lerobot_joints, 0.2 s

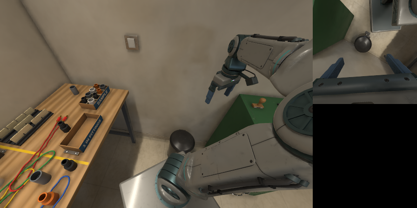R joints -31 -22 -74 110 -21 77 -37, 238 -320 237, 0 0 -100, 0 100 0, 110. Torso joints 445. Base. Head -26 46. Camera -4 115 607, 63 -30 -72, -43 -90 0
{"j1.pos": -31.0, "j2.pos": -21.8, "j3.pos": -73.9, "j4.pos": 109.7, "j5.pos": -21.5, "j6.pos": 77.4, "j7.pos": -36.8, "grip.pos": 100, "t1.pos": 444.6, "forward.pos": 0.0, "left.pos": 0.0, "turn_left.pos": 0.0, "pan.pos": -25.7, "tilt.pos": 45.8}

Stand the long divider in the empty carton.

{"j1.pos": -31.1, "j2.pos": -21.7, "j3.pos": -73.9, "j4.pos": 109.8, "j5.pos": -21.4, "j6.pos": 77.3, "j7.pos": -36.7, "grip.pos": 100, "t1.pos": 444.6, "forward.pos": -16.9, "left.pos": -0.7, "turn_left.pos": 5.3, "pan.pos": -25.8, "tilt.pos": 45.9}
